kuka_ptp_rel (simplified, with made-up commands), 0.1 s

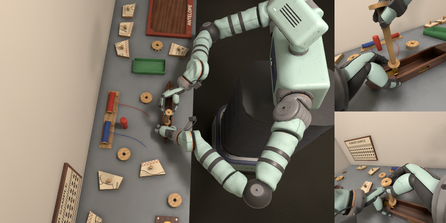R joints 77 12 -49 94 44 -71 124, 540 212 144, 0 82 -58, 100 0 0, 7, tips 13 30 104, 18 50 105, 3 48 106. L joints 56 83 -56 116 69 -35 82, 543 223 23, 1 -53 -85, -100 -1 0, 41, tips 14 -13 105, 18 -66 105, 3 -66 105. Torso joints 142. Base. Camera 550 690 1213, 0 -41 -91, -100 -7 4

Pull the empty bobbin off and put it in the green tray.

R: PTP_REL {A1 0.93, A2 -0.10, A3 0.68, A4 0.21, A5 1.17, A6 -1.30, A7 0.31}
R: GRIP(0.0)
L: GRIP(25.7)
L: SET_thumb({thumb_x -2.0, thumb_y 6.0, thumb_z 6.0})
L: SET_index({index_x 0.4, index_y -5.1, index_z 3.0})
L: SET_middle({middle_x 0.5, middle_y -2.0, middle_z 1.0})
